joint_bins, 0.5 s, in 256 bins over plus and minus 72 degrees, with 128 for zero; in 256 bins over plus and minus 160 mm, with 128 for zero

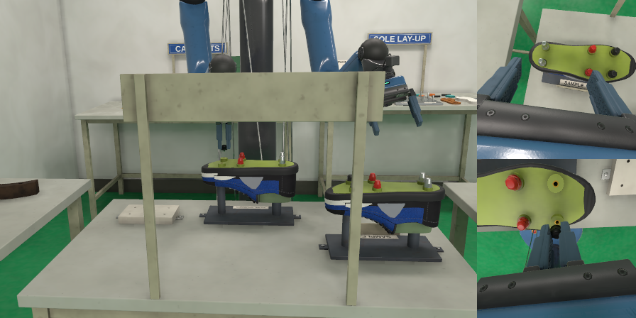R joints -22 16 97 0 -113 -168, 490 -50 995, 0 0 -100, 18 -98 0, 14. L joints 19 19 100 0 -79 160, 639 408 1085, 61 21 -77, 6 -97 -21, 94. Torso joints 800. Base. Camera 1803 151 1304, -96 -12 -26, -12 99 -2

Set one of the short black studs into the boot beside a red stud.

128 127 125 128 132 128 24 128 128 128 128 128 128 255 128 128 128 128
